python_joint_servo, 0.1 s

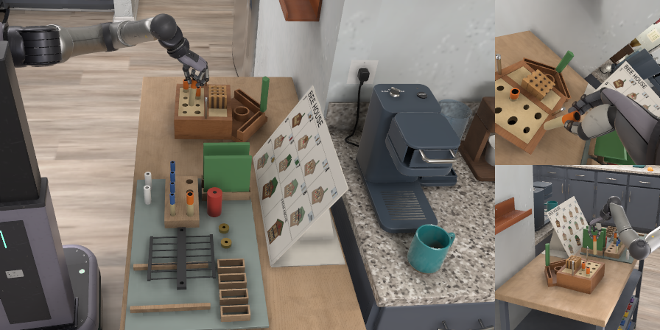R joints 66 31 -98 123 124 -98 -36, 82 -570 1031, 13 8 -99, -23 -97 -11, 10, tips 12 28 104, 20 50 105, 5 50 105, -8 36 47. Torso joints 799. Base. Camera -1289 -403 1897, 74 -19 -65, -19 -98 6
arm.servo_j([1.152, 0.538, -1.707, 2.140, 2.163, -1.712, -0.627])
arm.gripper.move(0.010)
arm.move_thumb(0.012, 0.028, 0.104)
arm.move_index(0.020, 0.050, 0.105)
arm.move_middle(0.005, 0.050, 0.105)
arm.move_ring(-0.008, 0.036, 0.047)
torso.move(0.799)
base.move(0.000, 0.000, 0.000)

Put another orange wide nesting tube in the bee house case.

arm.servo_j([1.141, 0.355, -1.718, 2.161, 2.163, -1.650, -0.496])
arm.gripper.move(0.000)
arm.move_thumb(0.013, 0.038, 0.101)
arm.move_index(0.019, 0.045, 0.103)
arm.move_middle(0.005, 0.045, 0.103)
